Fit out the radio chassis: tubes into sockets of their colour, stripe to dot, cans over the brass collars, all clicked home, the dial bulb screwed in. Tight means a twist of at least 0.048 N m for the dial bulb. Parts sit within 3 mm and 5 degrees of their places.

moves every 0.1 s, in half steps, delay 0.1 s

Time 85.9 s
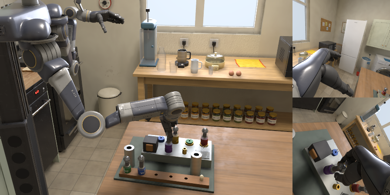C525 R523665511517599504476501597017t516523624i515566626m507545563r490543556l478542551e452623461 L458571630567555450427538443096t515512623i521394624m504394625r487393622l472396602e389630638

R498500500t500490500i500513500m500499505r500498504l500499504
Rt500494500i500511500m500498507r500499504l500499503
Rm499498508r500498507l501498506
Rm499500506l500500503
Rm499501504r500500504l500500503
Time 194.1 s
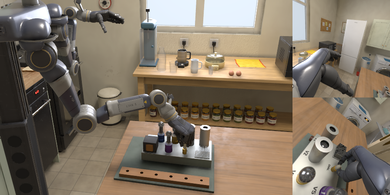C525 R539673505501600500593499464000t513537623i519560625m507545563r490543556l478542551e438637500 L458571630567555450427538443096t515512623i521394624m504394625r487393622l472396602e389630638

R498498500500532500500t509521491
R498498500500528500500
R498498500500516500500t512522491
hold
hold
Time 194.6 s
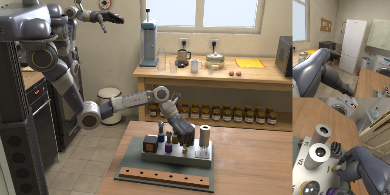C525 R539673506501600500580499441000t511537623i519559625m507545563r490543556l478542551e441636503 L458571631567555450427538443096t515512623i521394624m504394625r487393622l472396602e389630638

Rt510515494i500484493
Rt503505499i499496499
Rt500499500i500501500
Rt500498500i500502500
Rt501497500i501503500
Rt501495500i500504500m500500501r500500501
Rt502485500i498515500m500499505r500498503l500499504
Rt503478501i497522501m500500506r500498506l500499503
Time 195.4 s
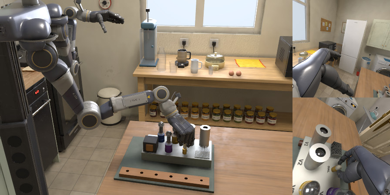C525 R539673506501600500580499441006t511533623i520563625m507545563r490543556l478542551e441635503 L458571631567555450427538443096t515512623i521394624m504394625r487393622l472396602e389630638

Rt503480501i497518500m500500506r500499504l501498506
Rm500500506l501499504
Ri498502500m500499505r500500502l500500503
Rt501498500i499500500r500500502l500500502
hold
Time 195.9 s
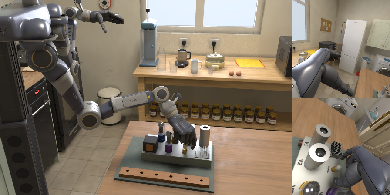C525 R539673506501600500580499440039t514510625i516584625m507544572r490541562l478540557e441635503 L458571631567555450427538443096t515512623i521394624m504394625r487393622l472396602e389630638

Rm500500501r500500502
Rr500500502l501500501
Rr500500502
R498496498r500500502
R498480498498496502500
R498462500494488501500
R498444502490478503500
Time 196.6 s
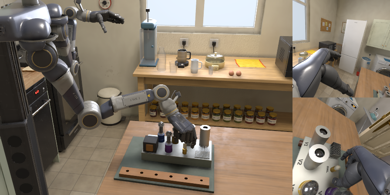C525 R539670505500600498582499443039t515509625i515584626m507543574r490541566l479540559e442635503 L458571631567555450427538443096t515512623i521394624m504394625r487393622l472396602e389630638

R494434501485472504500
R492430503484470502500
R490432503484468502500
R485432504483468504500
R479434506483470504500
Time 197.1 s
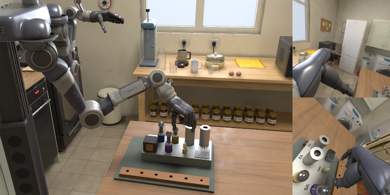C525 R537652506500599484595495468039t515509625i515584626m507543574r490541566l479540559e443635503 L458571631567555450427538443096t515512623i521394624m504394625r487393622l472396602e389630638

R471436509482468502500
R462442512482468502500
R452454517483470504500
R443468520483470504500
R435482521484468502500
